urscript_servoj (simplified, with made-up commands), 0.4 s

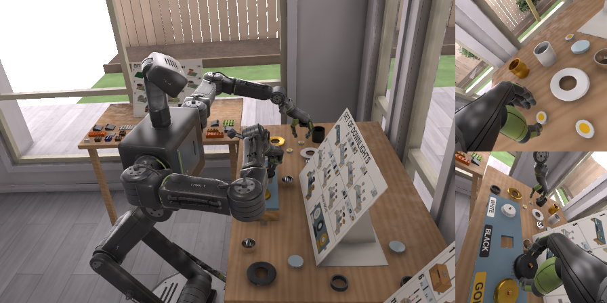R joints 92 9 -85 111 74 -64 36, 332 143 963, -1 -2 -100, 33 94 -2, 44, tips 15 17 124, 24 75 125, 6 76 126, -10 42 56, -22 42 51. L joints 84 98 -96 95 84 -42 9, 405 579 869, 0 0 -100, -99 -17 0, 35, tips 15 -22 125, 24 -72 125, 6 -72 125, -10 -40 66, -21 -39 60. Torso joints 368. Base. Camera 567 -977 1752, -27 81 -52, 96 27 -8
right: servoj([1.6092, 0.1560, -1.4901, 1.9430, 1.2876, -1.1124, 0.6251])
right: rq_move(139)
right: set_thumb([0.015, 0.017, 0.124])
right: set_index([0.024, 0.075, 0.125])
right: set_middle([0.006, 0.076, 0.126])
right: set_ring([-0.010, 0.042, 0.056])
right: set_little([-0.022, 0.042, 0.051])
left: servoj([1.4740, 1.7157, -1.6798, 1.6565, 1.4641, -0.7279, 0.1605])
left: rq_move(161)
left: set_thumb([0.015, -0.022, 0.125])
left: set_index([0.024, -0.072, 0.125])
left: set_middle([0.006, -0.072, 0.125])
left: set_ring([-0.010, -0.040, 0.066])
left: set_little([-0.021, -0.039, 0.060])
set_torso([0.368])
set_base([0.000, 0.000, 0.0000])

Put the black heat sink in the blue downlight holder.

right: servoj([1.5676, -0.0820, -1.5248, 1.7678, 1.2810, -1.0496, 0.5125])
right: rq_move(179)
right: set_thumb([0.017, 0.034, 0.122])
right: set_index([0.023, 0.067, 0.124])
right: set_middle([0.006, 0.065, 0.123])
right: set_ring([-0.011, 0.042, 0.056])
right: set_little([-0.021, 0.042, 0.051])
left: servoj([1.4729, 1.7153, -1.6805, 1.6599, 1.4582, -0.7260, 0.1672])
left: set_index([0.024, -0.072, 0.126])
left: set_ring([-0.011, -0.040, 0.066])
set_torso([0.370])
set_base([0.000, 0.000, -0.0001])
